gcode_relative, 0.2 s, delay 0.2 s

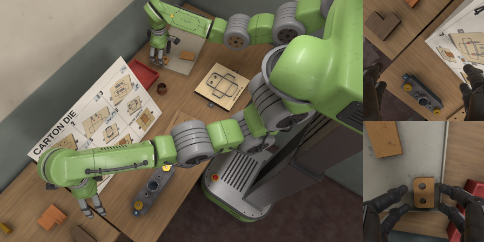R 612 -25 35, 0 0 -100, -24 97 0, 50, tips 18 -33 146, 18 33 146, -18 33 146, -18 -32 146. L 401 581 164, 0 0 -100, 71 -71 0, 126, tips 18 74 147, 18 -74 147, -18 -74 147, -18 74 147. Base. Camera 95 561 979, 25 -35 -90, -82 -57 0

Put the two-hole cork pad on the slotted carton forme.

T1 G91 G1 X0.5 Y-3.2 Z-2.7 A0.0 B0.0 C0.0 S49.3
